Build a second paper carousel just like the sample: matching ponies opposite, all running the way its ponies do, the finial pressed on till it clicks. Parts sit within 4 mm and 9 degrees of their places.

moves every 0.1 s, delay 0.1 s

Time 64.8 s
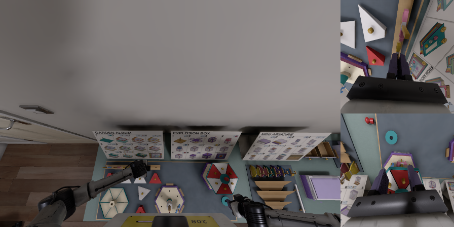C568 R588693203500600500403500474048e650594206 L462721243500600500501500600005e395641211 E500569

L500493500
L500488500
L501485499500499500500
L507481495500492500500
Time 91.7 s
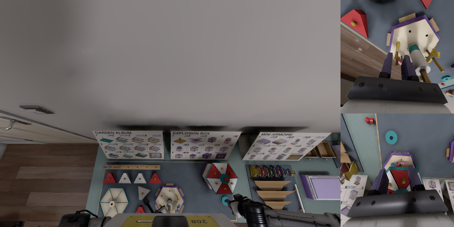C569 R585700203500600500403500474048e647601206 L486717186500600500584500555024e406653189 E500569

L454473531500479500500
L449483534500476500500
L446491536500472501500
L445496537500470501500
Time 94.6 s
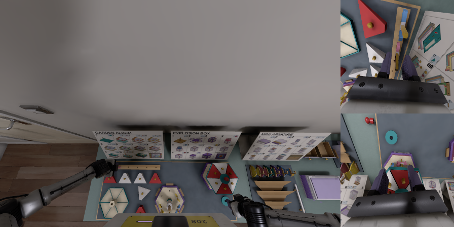C569 R585700203500600500403500474048e647601206 L409728243500600500502500600028e365623206 E500569

hold
hold
hold
hold
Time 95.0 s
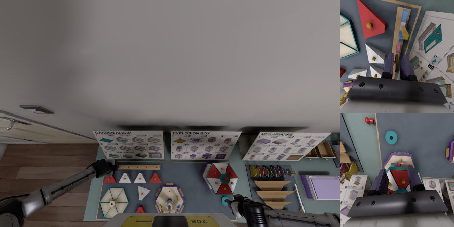C569 R585700203500600500403500474048e647601206 L409728243500600500502500600014e366623206 E500569

hold
hold
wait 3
L500497500
L500493500
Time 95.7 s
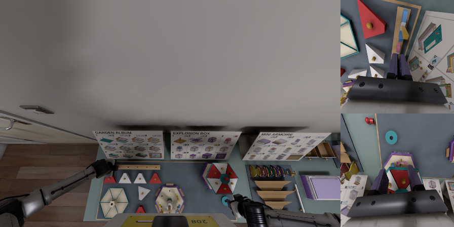C569 R585700203500600500403500474048e647601206 L409728243500600500502500600005e366623206 E500569

L500489500
L501485499500501500500
L510482496500508500500
L520480492500517500500
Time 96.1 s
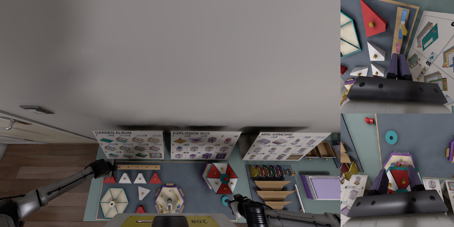C569 R585700203500600500403500474048e647601206 L409724243500600500502500600005e364620206 E500569

L535480487500527500500
L545482482500535500500
L549486481500540499500
L546489482500542499500
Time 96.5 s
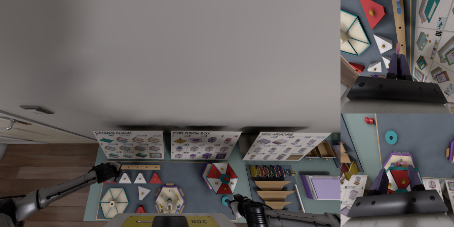C569 R585700203500600500403500474048e647601206 L422715237500600500539500592005e364621207 E500569

L542491484500543500500
L539492484500543500500
L537494485500543500500
L535495486499543500500
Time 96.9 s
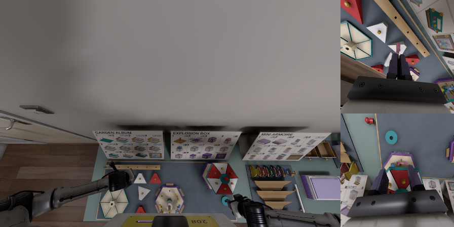C569 R585700203500600500403500474048e647601206 L443711229500600500590500543005e372631212 E500569

L535495486499543500500
L534495486500543500500
L534496486500543500500
L535497486500543500500
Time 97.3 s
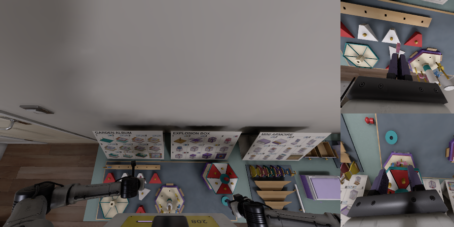C569 R585700203500600500403500474048e647601206 L456709224500600500599500488005e379637218 E500569

L537497486499543500500
L539497484499543500500
L543498483500543500500
L546500482500542500500
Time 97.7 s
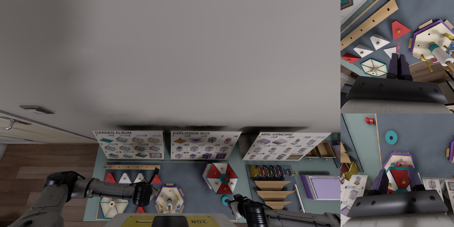C569 R585700203500600500403500474048e647601206 L475707217500600500565500424005e398648231 E500569

L549502481499540500500
L548505481499537500500
L538509485500529500500
L525513490500519500500
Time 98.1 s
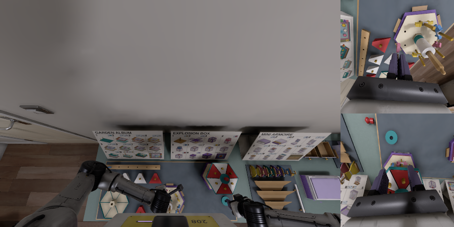C569 R585700203500600500403500474048e647601206 L493709210500600500519500402005e417653238 E500569

L512513495499510499500
L504511498
L500508500500500500500
L499505500
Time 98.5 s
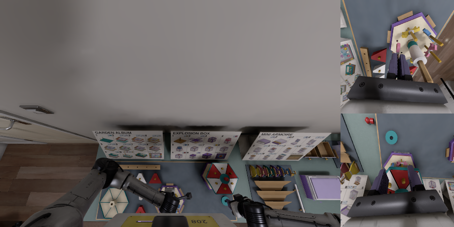C569 R585700203500600500403500474048e647601206 L500714207500600500500500400005e426655240 E500569

L500503500
hold
hold
hold
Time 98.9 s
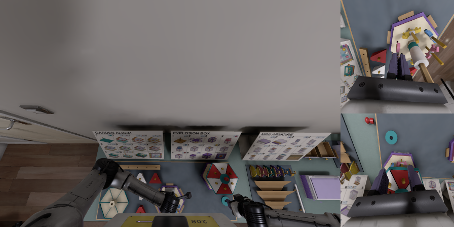C569 R585700203500600500403500474048e647601206 L500715207500600500501500400005e426655239 E500569

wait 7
L500506500
L500512499
L500513499
L500511500
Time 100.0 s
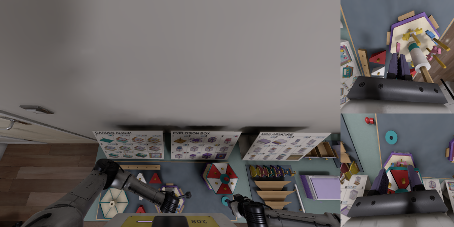C569 R585700203500600500403500474048e647601206 L500719207500600500501500400005e426655239 E500569

L500508500
L500506500
L500503499
L500502500
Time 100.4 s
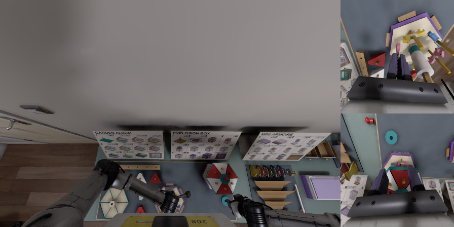C569 R585700203500600500403500474048e647601206 L500722207500600500501500400005e427655238 E500569

hold
hold
hold
L500503500
L500505500
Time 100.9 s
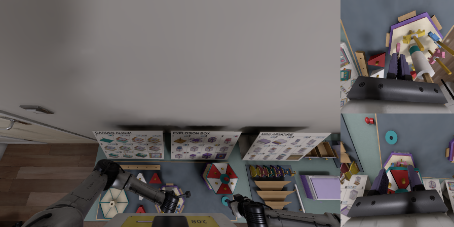C569 R585700203500600500403500474048e647601206 L500722207500600500501500400005e427655238 E500569

L500505500
L500504500500500500519
hold
hold
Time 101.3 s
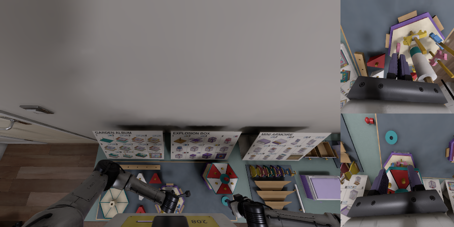C569 R585700203500600500403500474048e647601206 L500724207500600500501500400005e427656238 E500569

hold
hold
hold
hold
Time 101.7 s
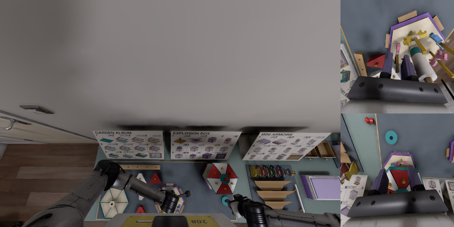C569 R585700203500600500403500474048e647601206 L500725207500600500501500400024e427656238 E500569

hold
L500499500
L500496500
L500493500500499500500
L498485501500494500500
L494478502500488500500
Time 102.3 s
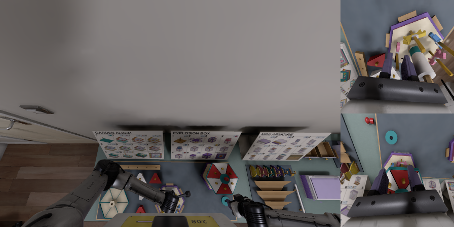C569 R585700203500600500403500474048e647601206 L500723207500600500501500400024e427656238 E500569

L480471505500480500500e470497491
L467468510500472500500
L454473513500464500500
L449481516500460500504
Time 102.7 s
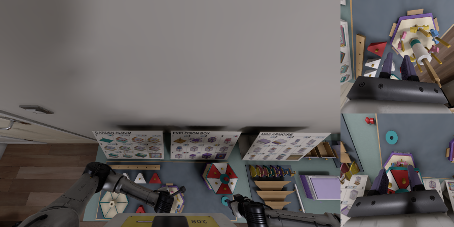C568 R588693203500600500403500474048e650594206 L495704209500600500529499404024e418647236 E500569

L448489515500458501500
L450494515500457501500
L454496514501456500500
L456498514501456500500
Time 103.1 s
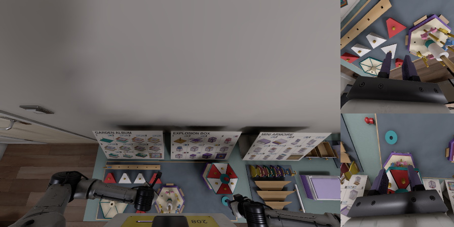C568 R588693203500600500403500474048e650594206 L474698216500600499579499439028e394637226 E500569

L459500513500457500500
L460501512500457500500
L461502511500457501500
L461502511500456501500
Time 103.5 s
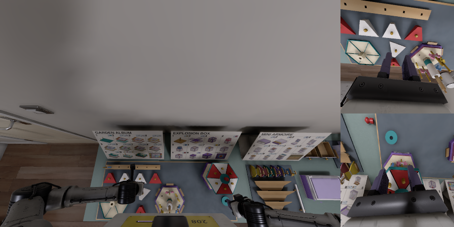C568 R588693203500600500403500474048e650594206 L456697222501600500600499500028e378626216 E500569

L461503512501456500500
L460504512500456500500
L459505513500457500500
L459505513500457500500
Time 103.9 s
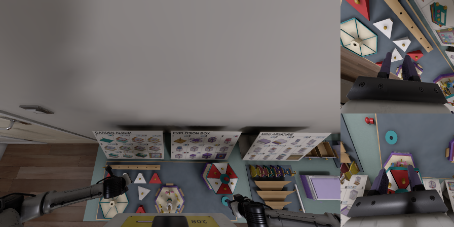C568 R588693203500600500403500474048e650594206 L438699226500600500579500562028e368615210 E500569

L455506513500457501500
L452507514500457501500
L449509516500458500500
L446511517501460500500
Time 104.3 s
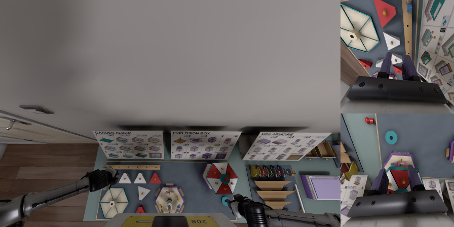C569 R588693203500600500403500474048e650594206 L419701232500600500526500597028e361604207 E500569

L447512516500464500500
L452512514500470500500
L465511511500478500500
L478509507500486500500
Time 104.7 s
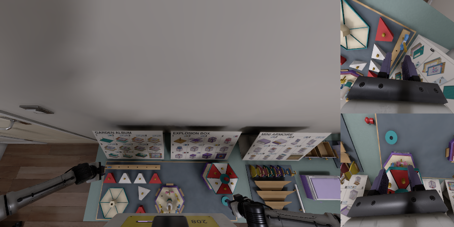C568 R588693203500600500403500474048e650594206 L397706239500600500472500596028e358596207 E500569

L490507503500494501500
L497504501
L501502500500500500500
hold
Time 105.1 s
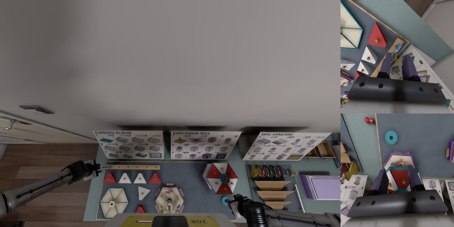C568 R588693203500600500403500474048e650594206 L391710241500600500460500592028e358597207 E500569

hold
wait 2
L506507503500511500500
L512515505500523500500
L513520506500528500500
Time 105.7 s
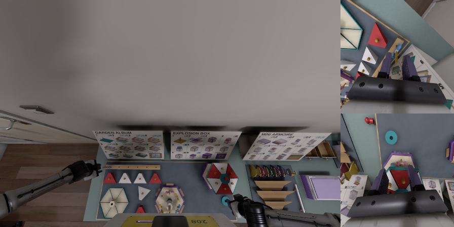C569 R588693203500600500403500474048e650594206 L392711241500600500466500594028e359598207 E500569

L509521504500527500500
L504517503500517500500
L502512501
L500507500
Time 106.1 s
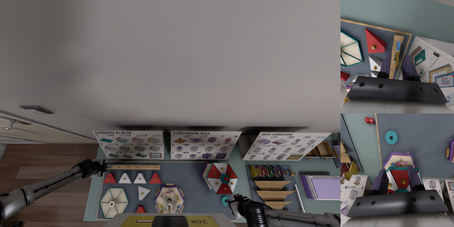C568 R588693203500600500403500474048e650594206 L396719243500600500501500600028e363606210 E500569

L500504500500500500472
hold
hold
hold
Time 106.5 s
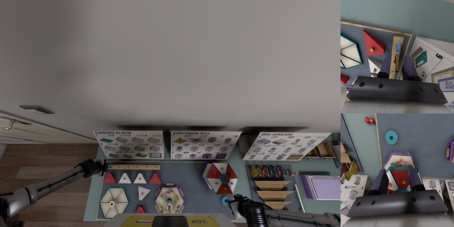C568 R588693203500600500403500474048e650594206 L396721243500600500501500600025e364608210 E500569

hold
hold
hold
hold
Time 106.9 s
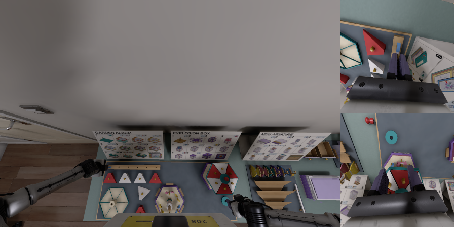C568 R588693203500600500403500474048e650594206 L396721243500600500501500600005e364608210 E500569

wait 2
L500497500
L500493500
L499488500
L501485499500501500500
L511482494500506500500
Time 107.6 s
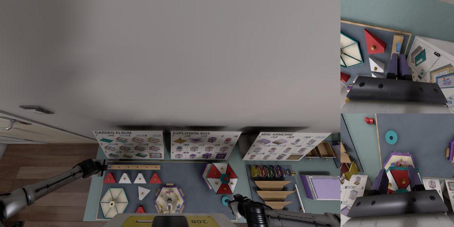C568 R588693203500600500403500474048e650594206 L396718243500600500501500600005e363606210 E500569

L524481489500512500500
L538483482500519500500
L549485477500525500500
L555488475500530500500
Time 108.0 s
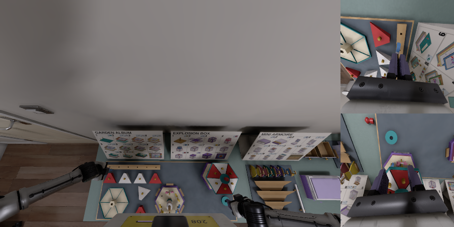C568 R588693203500600500403500474048e650594206 L405710239500600500518500598005e361603209 E500569

L556491475500534499500
L556493475500539499500
L556493474500542500500
L555494474500544500500
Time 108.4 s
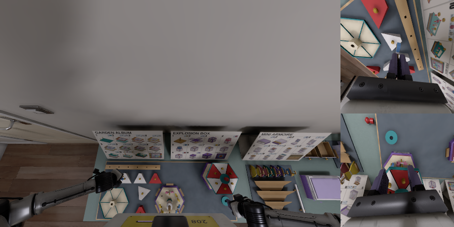C568 R588693203500600500403500474048e650594206 L429706228500600500564500577005e366612208 E500569

L555495475500544500500
L555497475500543500500
L556497474499542500500
L556498474499539500500
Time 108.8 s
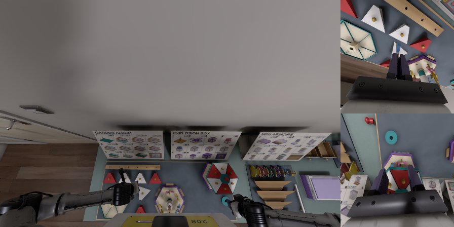C568 R588693203500600500403500474048e650594206 L453704217500600501598500522005e378627210 E500569

L556499474500535500500
L555500474500530500500
L551501476499525500500
L540503482499518499500
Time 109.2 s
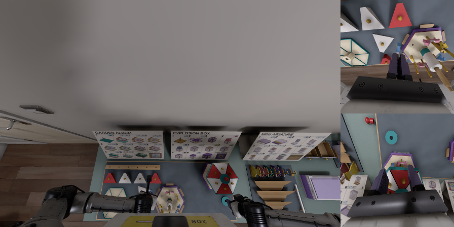C568 R588693203500600500403500474048e650594206 L477703206500600500595500469005e398642214 E500569

L528505487500512499500
L514508493500506500500
L504510498
L499508500
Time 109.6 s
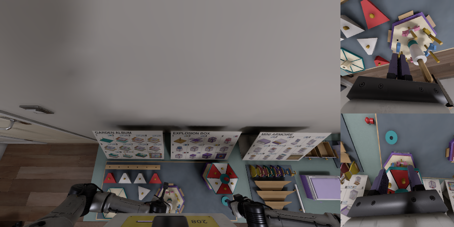C569 R588693203500600500403500474048e650594206 L491706200500600500587500450005e411648215 E500569

L499505500
L500503500
hold
hold
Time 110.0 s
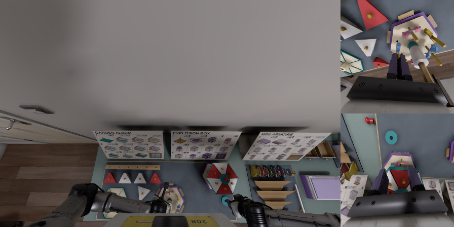C569 R588693203500600500403500474048e650594206 L490708200500600500587500450005e411648215 E500569

hold
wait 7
L500507500
L500513500
L501513500
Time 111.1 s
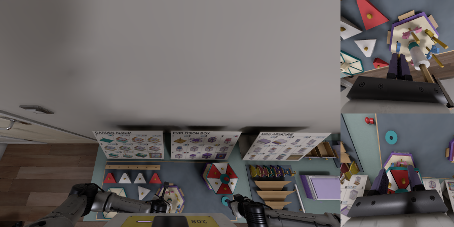C568 R588693203500600500403500474048e650594206 L490710200500600500587500450005e411648215 E500569

L501510500
L500508500
L500506500
hold
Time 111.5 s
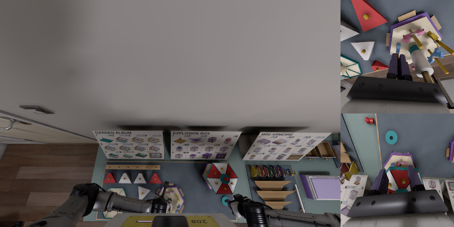C568 R588693203500600500403500474048e650594206 L490715200500600500587500450005e412649215 E500569

L500502500
hold
hold
hold
L500502500
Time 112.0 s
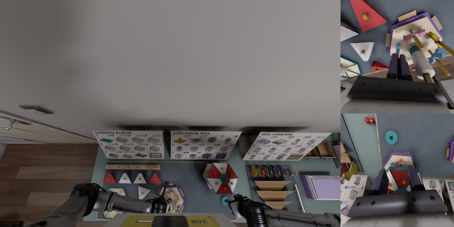C568 R588693203500600500403500474048e650594206 L490715200500600500587500450005e413649215 E500569

L500505500
L500505500
L500504500500500500519
hold
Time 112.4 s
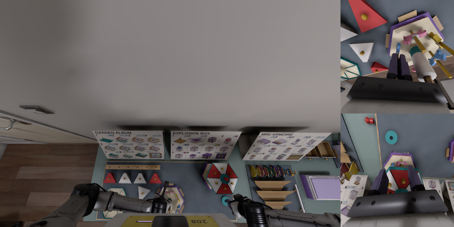C568 R588693203500600500403500474048e650594206 L490717200500600500587500450005e413649215 E500569

hold
hold
hold
hold
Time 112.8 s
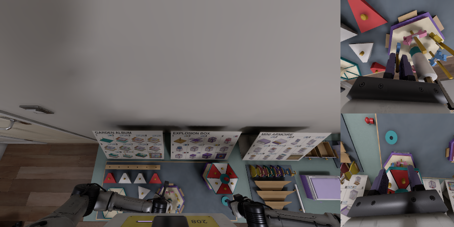C568 R588693203500600500403500474048e650594206 L490717200500600500587500450023e413649215 E500569

hold
hold
hold
L500497500
L500492500
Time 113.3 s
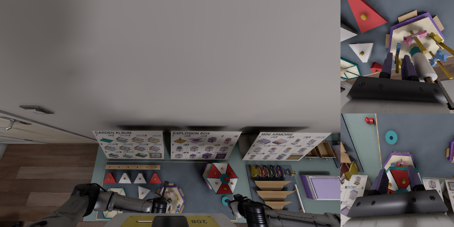C568 R588693203500600500403500474048e650594206 L490717200500600500587500450024e413649215 E500569

L499484500
L497475500
L489465499
L478458498500500500532
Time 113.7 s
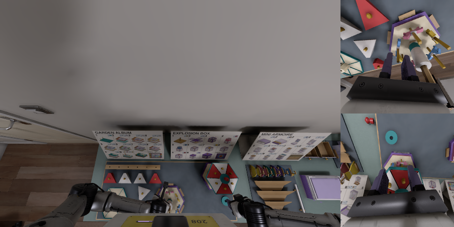C568 R588693203500600500403500474048e650594206 L489709200500600500587500450024e411648215 E500569

L463465497
L450479496
L443494495
L441506494
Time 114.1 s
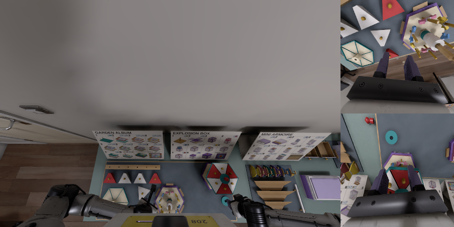C568 R588693203500600500403500474048e650594206 L469696198500600500587500450047e390637215 E500569

L443515494
L444520494
L446524495
L447526495
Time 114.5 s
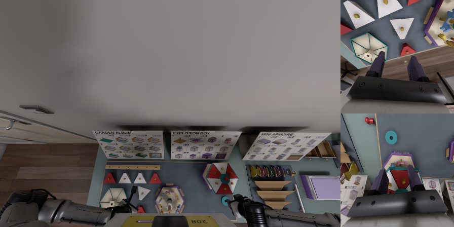C569 R588693203500600500403500474048e650594206 L448703196500600500587500450056e377625214 E500569

L448529495
L450531496
L454531496
L459530496
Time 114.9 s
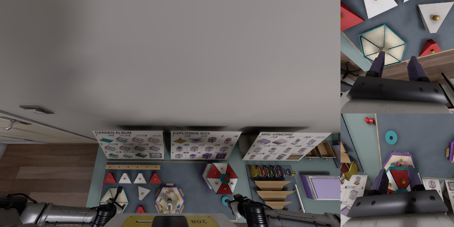C569 R588693203500600500403500474048e650594206 L426716194500600500587500450056e368615212 E500569

L469524497
L481518499
L492511500
L498505500
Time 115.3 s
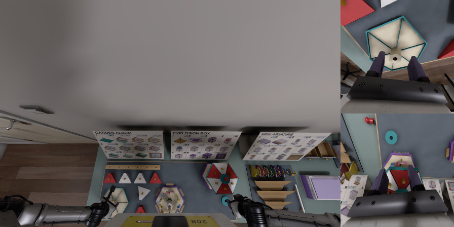C568 R588693203500600500403500474048e650594206 L414726193500600500587500450056e368614210 E500569

L500502500
hold
hold
hold
hold
